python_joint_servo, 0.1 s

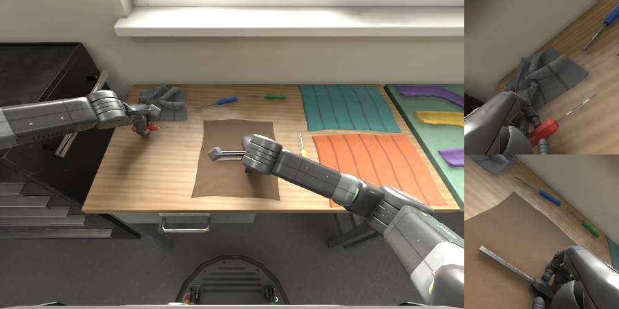R joints 45 24 -65 112 13 -92 67, 448 -47 781, 0 0 -100, 100 -1 0, 13, tips 17 27 107, 17 67 108, 6 43 73, -10 41 63, -22 40 57. L joints 90 54 -109 97 48 -47 68, 557 282 803, 0 0 -100, -100 -4 0, 6, tips 18 -32 106, 18 -60 107, 6 -45 63, -10 -43 56, -22 -42 51. Torso joints 258. Base. Head 0 52. Camera 101 1 1336, 56 0 -83, 0 -100 0
right.servo_j([0.787, 0.418, -1.134, 1.958, 0.234, -1.603, 1.176])
right.gripper.move(0.013)
right.move_thumb(0.017, 0.027, 0.107)
right.move_index(0.017, 0.067, 0.108)
right.move_middle(0.006, 0.043, 0.073)
right.move_ring(-0.010, 0.041, 0.063)
right.move_little(-0.022, 0.040, 0.057)
left.servo_j([1.567, 0.935, -1.905, 1.692, 0.832, -0.827, 1.187])
left.gripper.move(0.006)
left.move_thumb(0.018, -0.032, 0.106)
left.move_index(0.018, -0.060, 0.107)
left.move_middle(0.006, -0.045, 0.063)
left.move_ring(-0.010, -0.043, 0.056)
left.move_little(-0.022, -0.042, 0.051)
torso.move(0.258)
base.move(0.000, 0.000, 0.000)
head.move(0.000, 0.907)

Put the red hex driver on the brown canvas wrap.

right.servo_j([0.788, 0.418, -1.133, 1.960, 0.235, -1.605, 1.176])
right.gripper.move(0.015)
right.move_thumb(0.017, 0.024, 0.107)
right.move_index(0.017, 0.069, 0.108)
right.move_middle(0.006, 0.043, 0.074)
right.move_ring(-0.010, 0.041, 0.065)
right.move_little(-0.022, 0.040, 0.059)
left.gripper.move(0.000)
left.move_thumb(0.019, -0.038, 0.104)
left.move_index(0.019, -0.054, 0.104)
head.move(-0.002, 0.906)
